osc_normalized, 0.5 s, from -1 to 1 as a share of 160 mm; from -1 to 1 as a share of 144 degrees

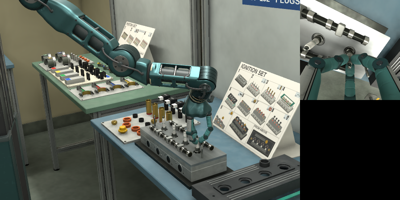R 547 -126 113, 0 0 -100, 19 -98 0, 6, tips 0 -12 151, 9 5 150, -10 6 151. Base. Camera 180 -1392 715, 16 93 -33, 98 -18 -6

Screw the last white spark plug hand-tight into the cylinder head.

[-0.008, 0.000, 0.000, -0.001, 0.003, -0.413, 1.00, 0.000, 0.026, -0.017, -0.027, -0.020, -0.025, 0.033, -0.020, -0.025, 0.000, 0.000, 0.000]
